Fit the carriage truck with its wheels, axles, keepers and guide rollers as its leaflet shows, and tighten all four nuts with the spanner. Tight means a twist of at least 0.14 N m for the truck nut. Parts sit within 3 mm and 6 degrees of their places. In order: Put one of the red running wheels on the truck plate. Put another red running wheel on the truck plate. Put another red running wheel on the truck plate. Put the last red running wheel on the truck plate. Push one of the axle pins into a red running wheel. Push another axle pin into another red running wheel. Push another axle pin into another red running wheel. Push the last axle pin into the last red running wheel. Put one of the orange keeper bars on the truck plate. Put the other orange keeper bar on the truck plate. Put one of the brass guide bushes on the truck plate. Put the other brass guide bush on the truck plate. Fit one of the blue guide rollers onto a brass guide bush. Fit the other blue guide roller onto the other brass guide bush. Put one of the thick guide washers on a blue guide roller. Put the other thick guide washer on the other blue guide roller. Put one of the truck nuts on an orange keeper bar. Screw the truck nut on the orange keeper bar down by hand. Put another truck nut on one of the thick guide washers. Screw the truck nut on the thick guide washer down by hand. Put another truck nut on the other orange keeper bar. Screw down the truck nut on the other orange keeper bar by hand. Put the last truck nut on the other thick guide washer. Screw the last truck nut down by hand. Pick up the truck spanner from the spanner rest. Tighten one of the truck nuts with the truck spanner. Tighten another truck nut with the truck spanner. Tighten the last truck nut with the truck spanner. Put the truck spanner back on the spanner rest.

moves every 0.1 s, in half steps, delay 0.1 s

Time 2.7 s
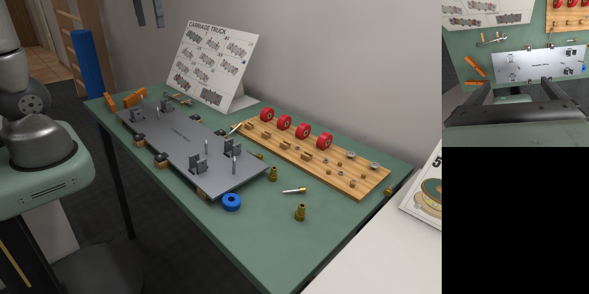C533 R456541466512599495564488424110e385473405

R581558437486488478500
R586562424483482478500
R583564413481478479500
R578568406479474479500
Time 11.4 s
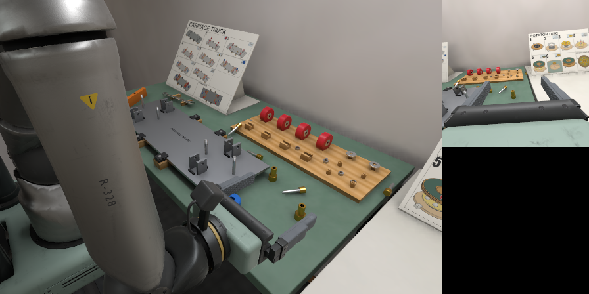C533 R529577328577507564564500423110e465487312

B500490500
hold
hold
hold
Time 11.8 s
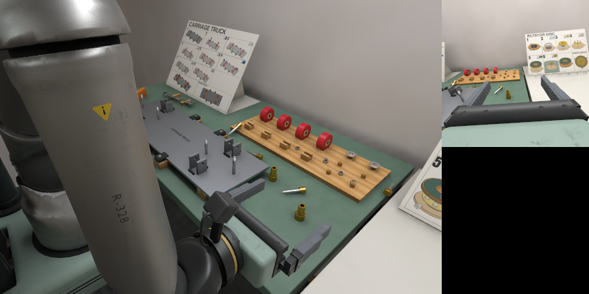C533 R530577326577507564564500423110e467487310

hold
R500492500
R500486500
R500484500
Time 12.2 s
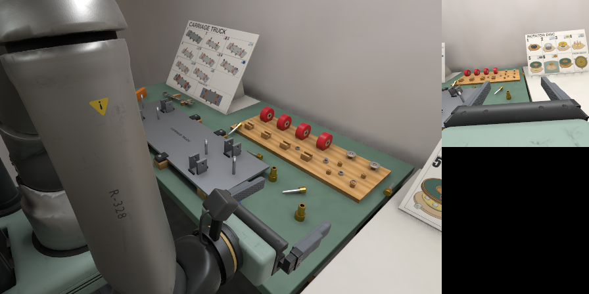C533 R530575326577507564564500423110e466486311

R500486500
R500490500
hold
hold
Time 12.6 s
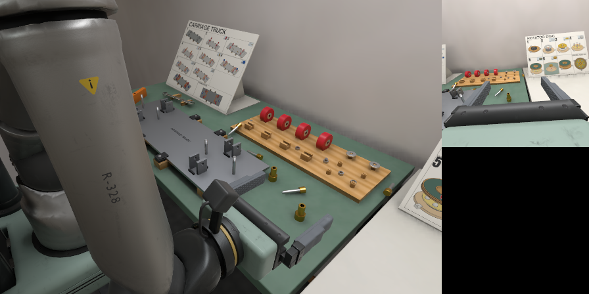C533 R530573326577507564564500423110e464484313

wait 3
R499500501
R497500503
hold
hold
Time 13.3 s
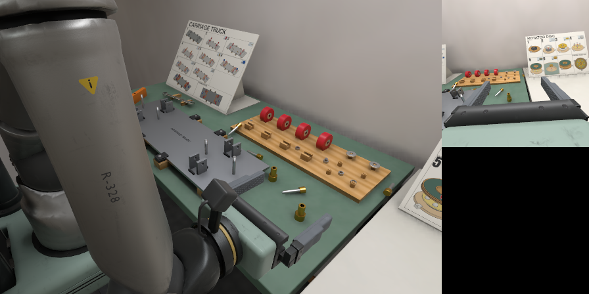C533 R530573326577507564564500423110e464484313

hold
R503500500
R507504499497500500500
R514510497493500501500
R524516498489502503500
R534522497483504506500
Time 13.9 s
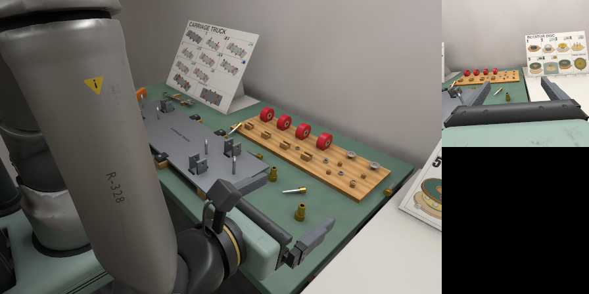C533 R532575326577510563564497423110e465485313

R545528494479504507500
R555532492475504506500
R565534491470504507500
R572532492469506509500
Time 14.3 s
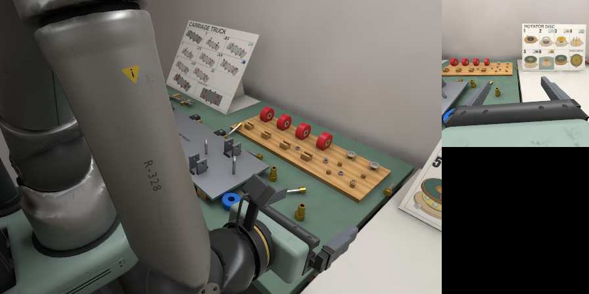C533 R543581325578524558562487423110e469485316

R579532494466508509500
R586530495463510509500
R591524499462512507500
R593518505460512509500
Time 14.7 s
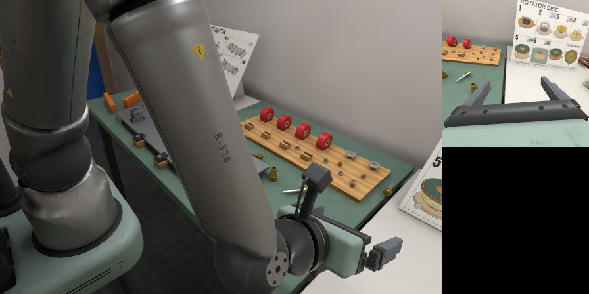C533 R562588324579543545559470425110e475486322

R593512513462512510500
R592504523463512509500
R587496535465514510500
R578490546468514513500
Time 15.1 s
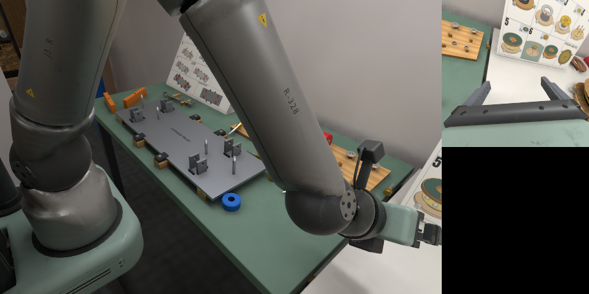C533 R583590328578558524556453431110e481487331

R568486559469514514500
R554484570472514514500
R542482583478514517500
R533484586483516520500e517512554
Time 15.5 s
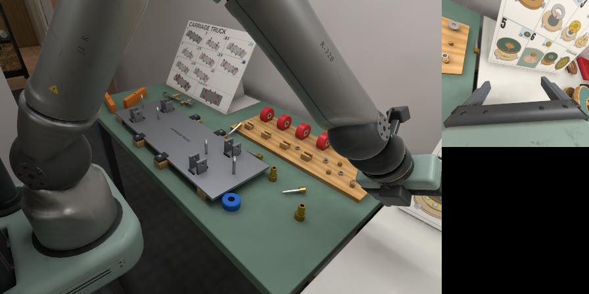C533 R596587342572569502555445437110e485489344

R525494583492520523500e525518555
R514506589500522525500e529524551
R499512592503522528500e530528546
R487512602506518531500e529528545
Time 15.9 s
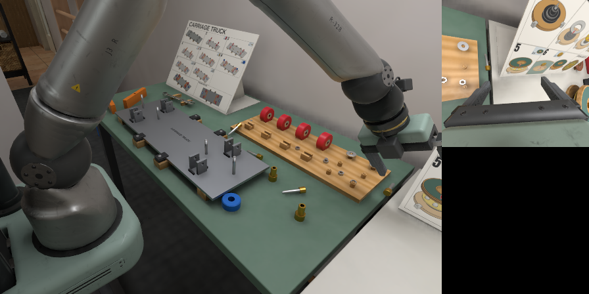C533 R601587361557581489554452431110e491494355

R476512608507514532500e524528544
R463510609507510532500e520528542
R454508609509506534500e517526539
R452504604510504532500e516524538
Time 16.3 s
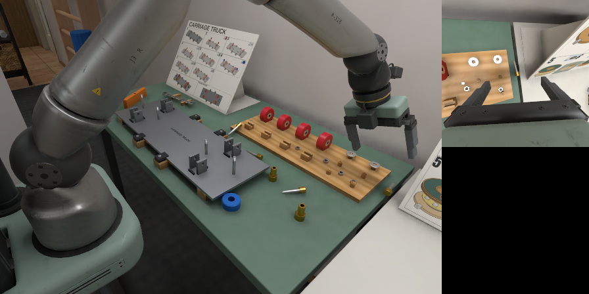C533 R594589386534593489557470423110e496500364

R450500597510502530500e513522535
R450498588509498528500e510520530
R454496575507496524500e509518525
R460496561507498521500e506516523
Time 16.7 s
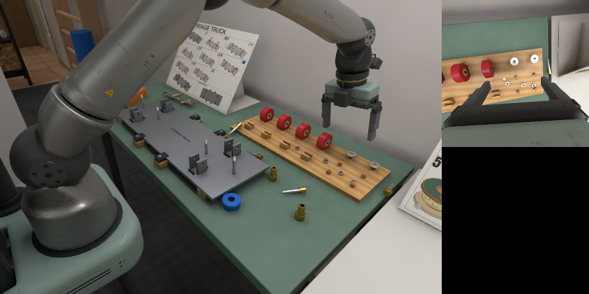C533 R583589406512599496562489422110e498504371

R465494550506498517500
R475496537504496513500
R485498521503498508500
R493498510
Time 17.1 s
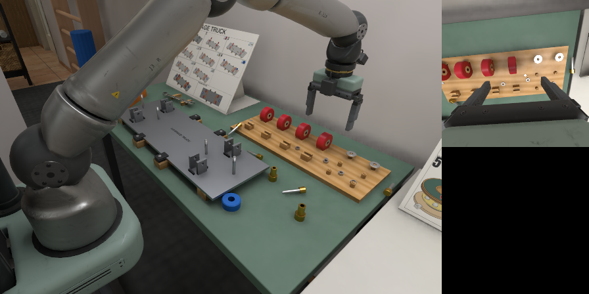C533 R576588416501600500564499423110e499507374

hold
hold
R501502499500500500460
R507508501500500500460
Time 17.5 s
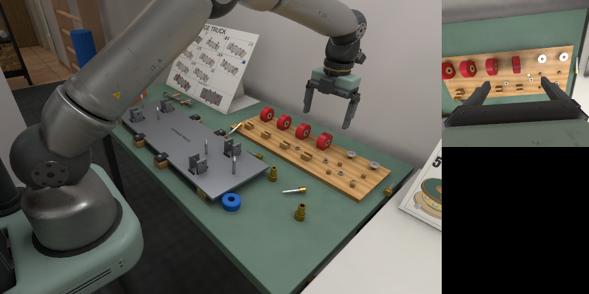C533 R575588417500600500564500423110e499507374

R514516506500500500460
R518526510500500500461
R520532511
R516532507
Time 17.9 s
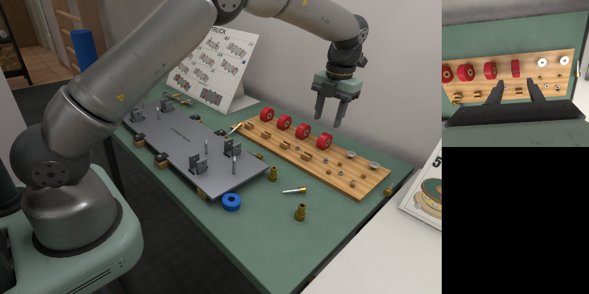C533 R578592419500600500564500423035e502512376

R507526504
R501512501
hold
hold
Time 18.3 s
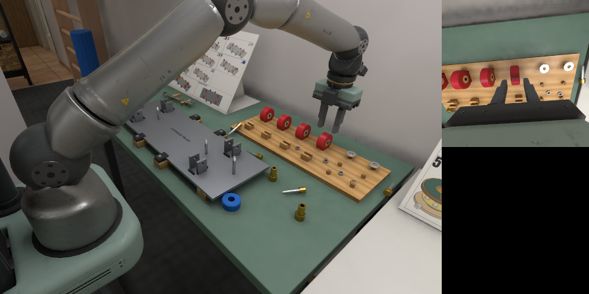C533 R580597419500600500564500423035e504514377

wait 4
R500508500
R501516501
R501522501
R499524501
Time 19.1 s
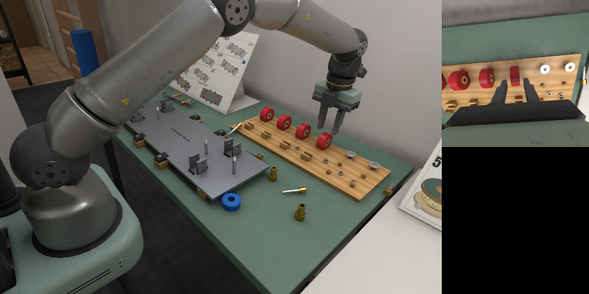C533 R580599419500600500564500423035e504515377

R499522501
R500518500
hold
hold
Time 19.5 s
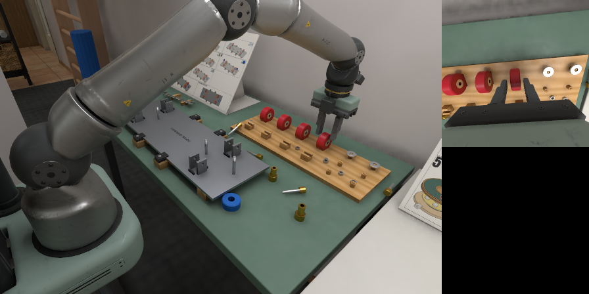C533 R580604420500600500564500423035e505516378

R500500500500500500477
hold
hold
hold
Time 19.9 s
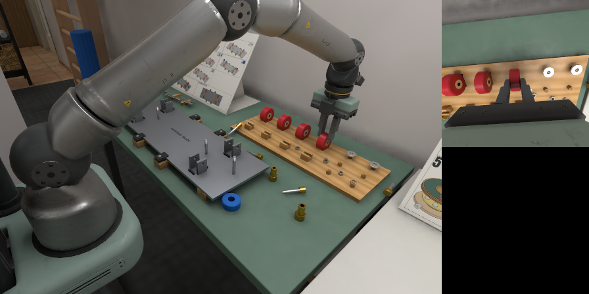C533 R580603420500600500564500423021e505516378

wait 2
R500488500
R499476499
R487468496
R470468490
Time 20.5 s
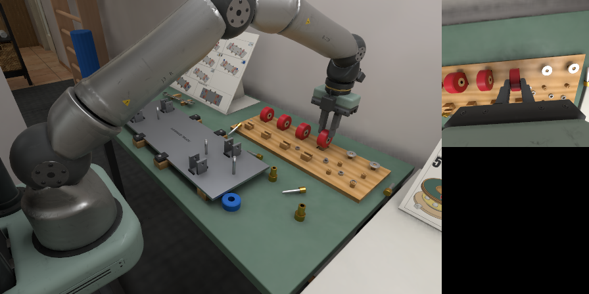C533 R579599419500600500564500423021e503513377

R442472479
R418476470
R403478464
R401478464
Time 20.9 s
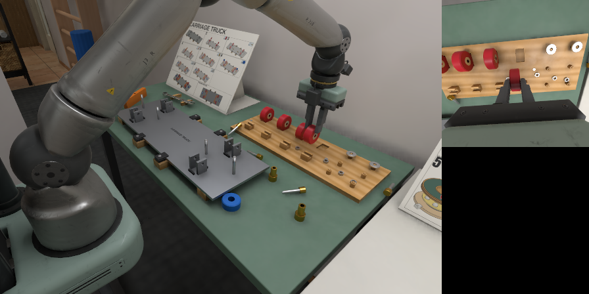C533 R562594413500600500564500423021e491498371

R398478464
R398478464
R398478464
R398478464
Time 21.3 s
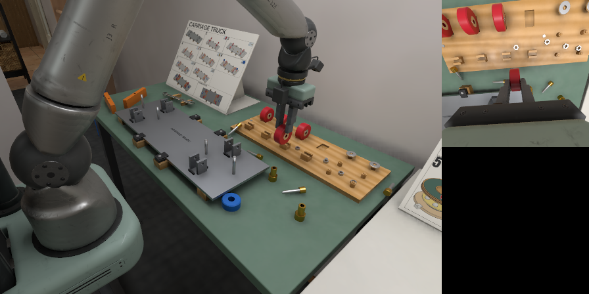C533 R539589405500600500564500423021e473484364

R398480464
R399482463
R399484463
R396484463
